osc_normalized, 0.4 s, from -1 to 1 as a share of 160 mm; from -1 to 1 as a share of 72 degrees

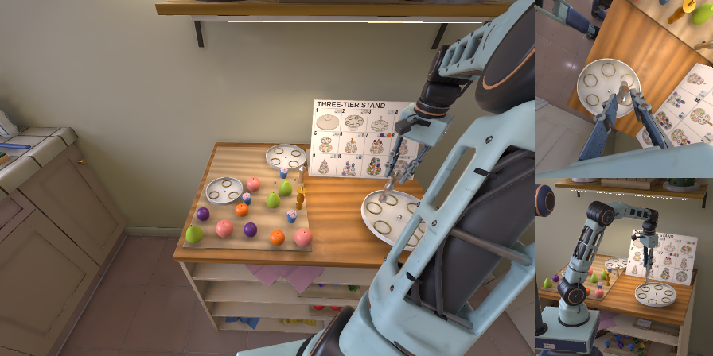R 414 -310 209, 0 1 -100, 82 57 0, 29. Base. Camera 3 122 619, 73 -11 -67, -15 -99 0

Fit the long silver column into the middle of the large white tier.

[-0.218, -0.282, -0.140, 0.000, -0.004, -0.014, 1.00, 0.000, 0.000, 0.000]
